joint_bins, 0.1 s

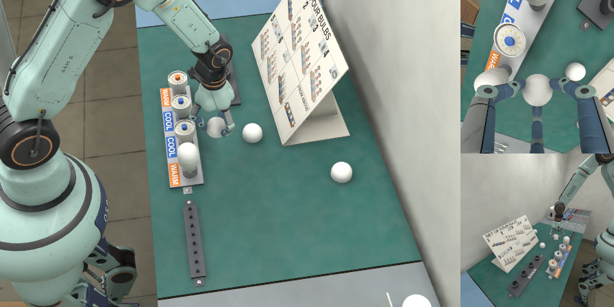R joints -23 29 118 -5 28 26, 391 172 130, 0 0 -100, 100 2 0, 45, tips 0 -30 146, 26 15 146, -27 16 146. Torso joints 311. Base. Camera 308 -819 1265, 7 62 -78, 99 -14 -2

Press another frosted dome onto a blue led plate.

119 125 137 126 123 140 55 128 128 128 128 128 128 128 128 128 128 128 128 128
